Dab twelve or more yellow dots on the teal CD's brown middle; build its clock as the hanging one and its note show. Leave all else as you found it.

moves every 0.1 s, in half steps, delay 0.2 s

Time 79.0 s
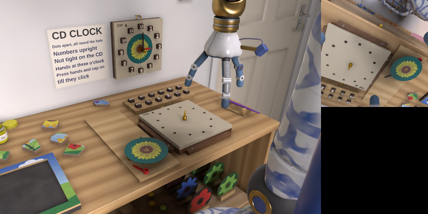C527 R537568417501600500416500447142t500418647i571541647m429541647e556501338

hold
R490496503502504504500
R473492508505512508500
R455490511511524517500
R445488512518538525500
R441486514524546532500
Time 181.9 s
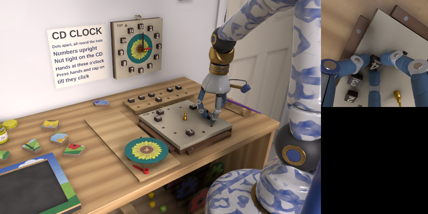C527 R543608453497600498420496441019t500484646i516509647m484509647e570502390

R500500500
hold
hold
hold
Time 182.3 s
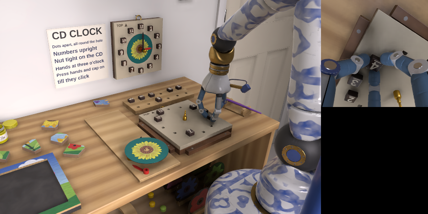C527 R543608453497600498420496441019t500484646i516509647m484509647e570502390

hold
hold
Ri494498498m506498498
Rt500501500i498499499m502499499
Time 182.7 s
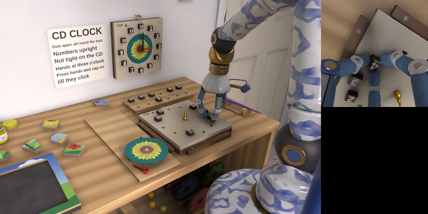C527 R543608453497600498420496441019t500484646i516509647m484509647e570502390

Rt500499500i501500500m499500500
Rt500498500i501501500m499501500
Rt500497500i501501500m499501500
Rt500497500i502502500m498502500
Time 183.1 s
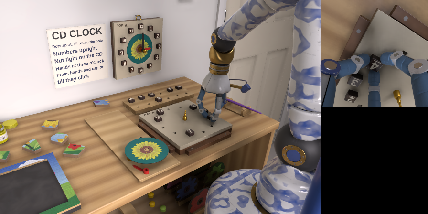C527 R543608453497600498420496441020t500484646i517509647m483509647e570502390

Rt500493500i505503499m495503499
Rt500491501i505503500m494504500
Rt500490501m496503500
Ri502501500
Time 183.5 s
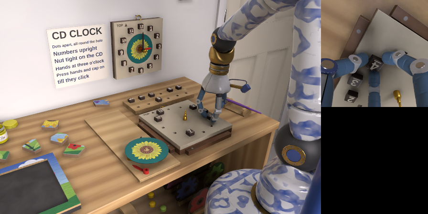C527 R543608453497600498420496441026t500480646i519511647m481510647e570502390

Rt500494501
hold
R500498500
R500478500
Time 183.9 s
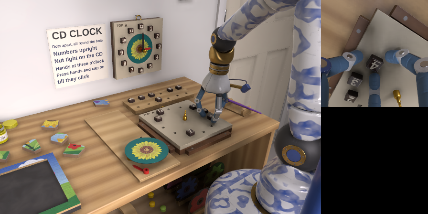C527 R543608453497600498420496441037t500473646i523513647m477513647e570502390

R496458506t500499500
R472448526t500503500
R444454552t500504500
R421472573500500498500
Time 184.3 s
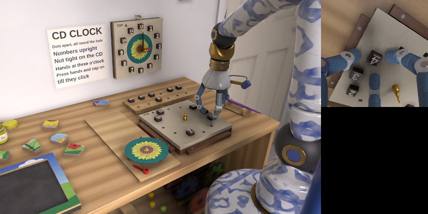C527 R543604453497600498420496441039t500470647i523513646m477513647e572502389

R412492580
R410502582502500500500
R410504584504500500500
R406502586
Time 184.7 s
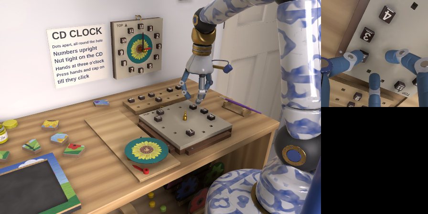C527 R529597467498600498420497441037t500473647i523513646m477513647e560505398

R406504586502500500500
R410504582502500500500
R416506578
R429514567504500500500
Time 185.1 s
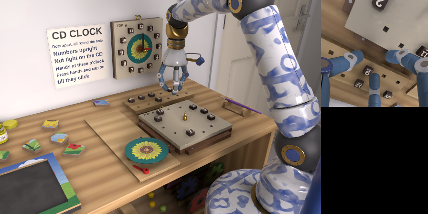C527 R510597484499600499420499440037t500473647i523513646m477513647e545516413

R446524554
R465530538
R480530523
R491520511
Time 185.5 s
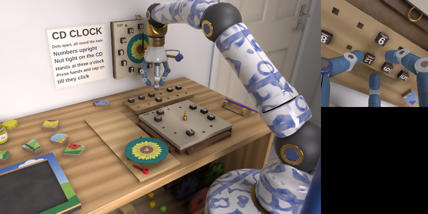C527 R495600498500600500420500441037t500473647i523513646m477513647e535531427

hold
hold
hold
R500514500t500501500i499500500m501499500e490504497
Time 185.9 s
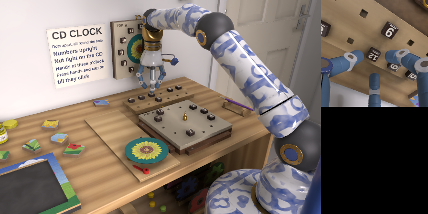C527 R492604501500600500420500441037t500473647i523513646m477513647e533536430

R498530502500502500500
R498536502
R500530500
R500518498
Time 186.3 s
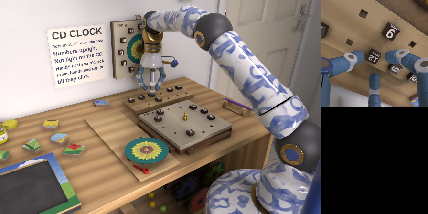C527 R492607501500600500419500441036t500474647i522513646m478513647e532537430

hold
hold
Rt500504500i498499500m503498500
Rt500506500i496498500m505497500
